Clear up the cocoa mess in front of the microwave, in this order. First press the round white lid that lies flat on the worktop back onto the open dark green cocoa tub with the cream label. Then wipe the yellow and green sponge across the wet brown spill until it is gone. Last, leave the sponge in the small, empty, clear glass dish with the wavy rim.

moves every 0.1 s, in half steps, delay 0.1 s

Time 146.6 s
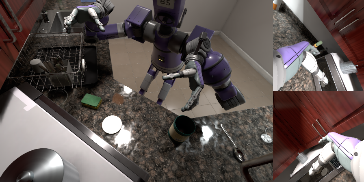C551 R459563374530518406409477467096t515488623i521606624m504606625r487607622e434619460 L540583319417519448444471578096t515512623i521394624m504394625r487393622e616616343

hold
Lt500501499i500498499
Lt500508497i500491496m500495498r500498499
Lt499515492i500485491m500486492r500491495
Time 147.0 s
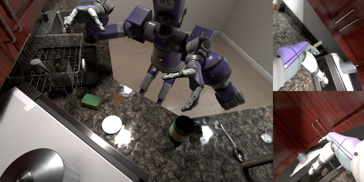C551 R459563374530518406409477467096t515488623i521606624m504606625r487607622e434619460 L540583319417519448444471578096t515512623i521394624m504394625r487393622e616616343

Lt501520487i500479486m500484489r500485490
Lt502517486i500483486m500485488r500483488
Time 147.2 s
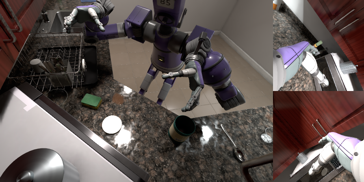C551 R459563374530518406409477467096t515488623i521606624m504606625r487607622e434619460 L540583319417519448444471578096t515519620i521388621m504389623r487390620e616616343

Lt500510490m500491492
Li500495495m500492493r500492494
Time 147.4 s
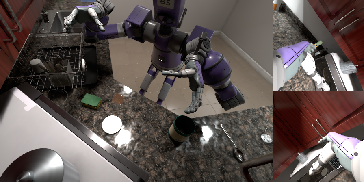C551 R459563374530518406409477467096t515488623i521606624m504606625r487607622e434619460 L540583319417519448444471578096t516531612i521375612m504378615r487379613e616616343

Lt499501498r500494495
Li500501501m500498499r500497497
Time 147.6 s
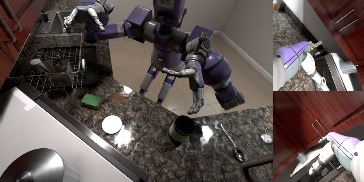C551 R459563374530518406409477467096t515488623i521606624m504606625r487607622e434619460 L540583319417519448444471578096t515536607i521371608m504373611r487374608e616616343

L490506501502502496500t500499501m500501501r500499499
L476514503503504490500t500494504i500504502m500503502r500501501
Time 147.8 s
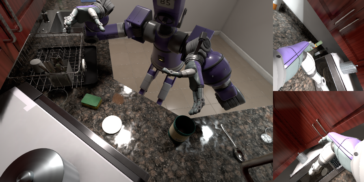C551 R459563374530518406409477467096t515488623i521606624m504606625r487607622e434619460 L540583319417519448444471578096t515536606i521371607m504370608r487370606e616616343

L458522504504506483500t500498502i500501501m500501500
L442532506506508477500t500493505i500505503m500502501r500502502
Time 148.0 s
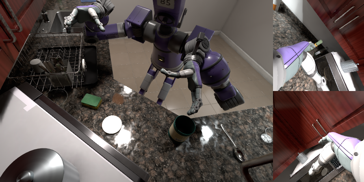C551 R459563374530518406409477467096t515488623i521606624m504606625r487607622e434619460 L538585319417522449444472578096t515535607i521372609m504372610r487371606e614616342

L432538507507508471500t500501500i500500501m500501502e440490484
L424542508507510467500t500497502i500503501m500501501r500503502e440470488
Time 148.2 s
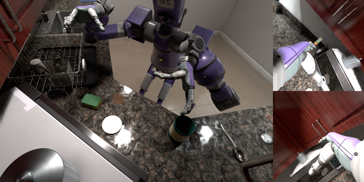C551 R459563374530518406409477467096t515488623i521606624m504606625r487607622e434619460 L532589320418530452444475579096t515532609i521374610m504373610r487371607e608616340

L420544508509510467500t500489507i500507504m500505502e443462490
L424542508509510469500t500499501i500501500m500501500r500503502e445468492
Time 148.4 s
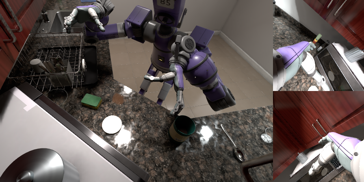C551 R459563374530518406409477467096t515488623i521606624m504606625r487607622e434619460 L523594321421542456444480581096t515531610i521375611m504373611r487373608e601613339

L422544508509512469500t500494504i500504503m500503502e435472497
L420544508509512467500t500506497i500497499m500499501e432474499
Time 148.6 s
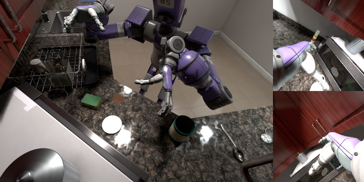C551 R459563374530518406409477467096t515488623i521606624m504606625r487607622e434619460 L515599322425552460445483582096t515525615i521379613m504376612r487374609e595609338

L422542508507512467500t500502499m500499500r500501501e440462502
L422544508509512467500t500490505i500505502m500503501r500502502e439444508
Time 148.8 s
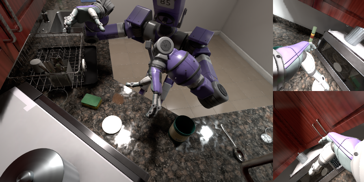C551 R459563374530518406409477467096t515488623i521606624m504606625r487607622e434619460 L507604323430563465447487584096t515526614i521379613m504376613r487376610e587607338

L428542508509510469500t500500501i500500501m500500501e443440512
L436544507509510469500t500494504i500504503m500503502r500503502e447450514
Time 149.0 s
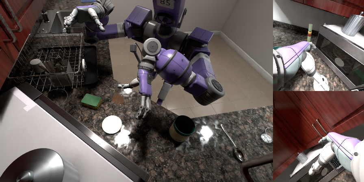C551 R459563374530518406409477467096t515488623i521606624m504606625r487607622e434619460 L498609324438572470449492586096t515527614i521378613m504376612r487376610e581601339

L446548506509512469500t500507496i500497499m500500501e446458518
L452550503507512469500t500500499i500502501m500501501r500502502e448470518
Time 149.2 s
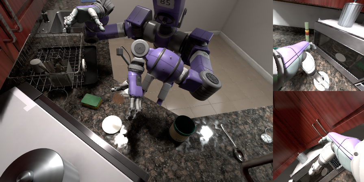C551 R459563374530518406408477467096t515488623i521606624m504606625r487607622e434620459 L491615325446580475452495587096t515524616i521379614m504377614r488378612e574595340

L456562503507510471500t500490504i500507503m500504501e448492518
L462586504507510471500t500499501i500500501m500501502r500501501e447520516
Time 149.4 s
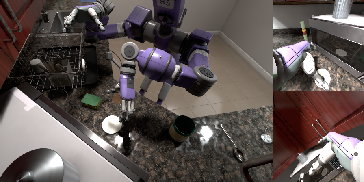C551 R459562374530518406409477467096t515488623i521606624m504606625r487607622e434619460 L486620325455587479455498589096t515526615i521379614m504378614r488379612e568591342

L470596501507510469500t500494503i500504503m500503502r500502501e451534515
L482596500507510469500t500505498i500497499m500499501r500502501e459536514
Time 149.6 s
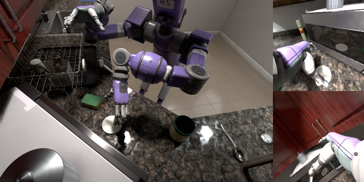C551 R459563374530518406409477467096t515488623i521606624m504606625r487607622e434620459 L482630326465592484458500591096t515519618i521384616m504380615r488380613e562593344

L490594501507510471500t500499500i500502501m500501500e465536514
L496578500506508477500t500490503i500506502m500504501e475534511
